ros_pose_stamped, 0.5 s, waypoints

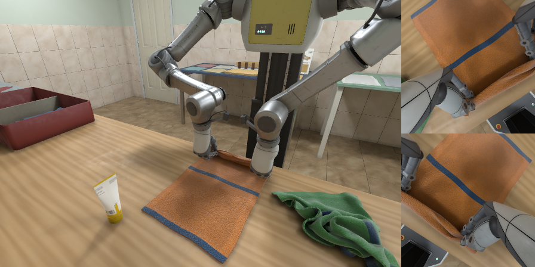R 424 -111 39, -73 1 -68, 68 -1 -73, 1, tips 16 36 135, 26 52 135, 8 55 137, -12 52 132. L 426 83 38, -73 1 -68, -68 1 73, 0, tips 17 -40 134, 26 -53 135, 3 -53 135, -11 -51 131. Base. Camera 1045 192 473, -77 -45 -45, -50 86 -1
right_pose: {position: {x: 0.4243, y: -0.1112, z: 0.0385}, orientation: {x: -0.652, y: -0.644, z: 0.279, w: 0.286}}
right_gripper: {position: 0.0012}
right_thumb: {thumb_x: 0.0160, thumb_y: 0.0361, thumb_z: 0.1355}
right_index: {index_x: 0.0256, index_y: 0.0519, index_z: 0.1350}
right_middle: {middle_x: 0.0077, middle_y: 0.0552, middle_z: 0.1366}
right_ring: {ring_x: -0.0116, ring_y: 0.0519, ring_z: 0.1318}
left_pose: {position: {x: 0.4255, y: 0.0832, z: 0.0385}, orientation: {x: 0.644, y: -0.652, z: -0.284, w: 0.282}}
left_gripper: {position: 0.0000}
left_thumb: {thumb_x: 0.0167, thumb_y: -0.0398, thumb_z: 0.1344}
left_index: {index_x: 0.0261, index_y: -0.0531, index_z: 0.1354}
left_middle: {middle_x: 0.0030, middle_y: -0.0528, middle_z: 0.1349}
left_ring: {ring_x: -0.0111, ring_y: -0.0505, ring_z: 0.1313}
base: {forward: 0.0000, left: 0.0000, turn_left: 0.000}

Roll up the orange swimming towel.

right_pose: {position: {x: 0.4240, y: -0.1110, z: 0.0386}, orientation: {x: -0.646, y: -0.636, z: 0.297, w: 0.301}}
right_gripper: {position: 0.0000}
right_thumb: {thumb_x: 0.0230, thumb_y: 0.0835, thumb_z: 0.1102}
right_index: {index_x: 0.0181, index_y: 0.0290, index_z: 0.1220}
right_middle: {middle_x: 0.0053, middle_y: 0.0395, middle_z: 0.1279}
right_ring: {ring_x: -0.0116, ring_y: 0.0523, ring_z: 0.1316}
left_pose: {position: {x: 0.4260, y: 0.0834, z: 0.0387}, orientation: {x: 0.637, y: -0.644, z: -0.301, w: 0.298}}
left_thumb: {thumb_x: 0.0227, thumb_y: -0.0828, thumb_z: 0.1104}
left_index: {index_x: 0.0174, index_y: -0.0285, index_z: 0.1219}
left_middle: {middle_x: 0.0055, middle_y: -0.0415, middle_z: 0.1281}
left_ring: {ring_x: -0.0110, ring_y: -0.0516, ring_z: 0.1317}
